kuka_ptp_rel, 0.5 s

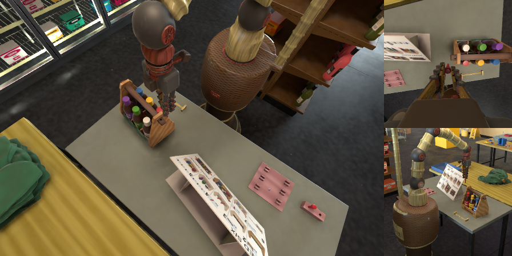R joints 3 7 21 96 1 55 5, 572 -18 317, 1 2 -100, -14 -99 -2, 15. Torso joints 268. Base. Camera 795 222 812, -39 -22 -89, -60 79 6

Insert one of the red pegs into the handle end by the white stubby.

PTP_REL {A1 1.76, A2 1.16, A3 1.02, A4 0.01, A5 0.05, A6 -2.22, A7 -1.82}
GRIP(0.0)
